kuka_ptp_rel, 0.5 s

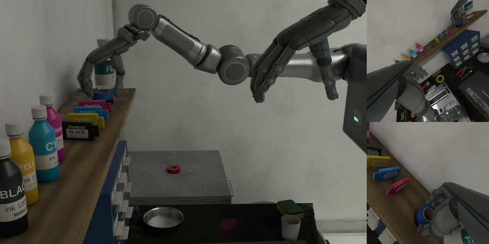R joints 90 7 39 18 -83 2, 904 -19 519, 7 2 -100, 94 33 7, 57, tips 17 18 148, 25 92 149, 5 94 149, -15 86 145, -33 88 130. L joints 21 136 124 119 -53 37, 449 409 624, 0 0 -100, -100 0 0, 114, tips 18 13 147, 25 -124 148, 5 -124 149, -15 -125 145, -33 -123 122. Torso joints 745. Camera 635 1172 811, 3 -95 -31, -100 -3 0

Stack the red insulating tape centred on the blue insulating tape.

R: PTP_REL {A1 -0.02, A2 -0.03, A3 0.09, A4 -0.03, A5 -0.05, A6 0.03}
R: GRIP(78.2)
R: SET_thumb({thumb_x -0.1, thumb_y -11.8, thumb_z 0.0})
R: SET_index({index_x 0.1, index_y 13.2, index_z 0.1})
R: SET_middle({middle_x -0.1, middle_y 12.5, middle_z 0.0})
R: SET_ring({ring_x 0.0, ring_y 17.2, ring_z 0.1})
R: SET_little({little_x 0.4, little_y 17.1, little_z -0.4})
L: PTP_REL {A1 0.11, A2 -0.10, A3 0.04, A4 -0.08, A5 -0.11, A6 0.07}
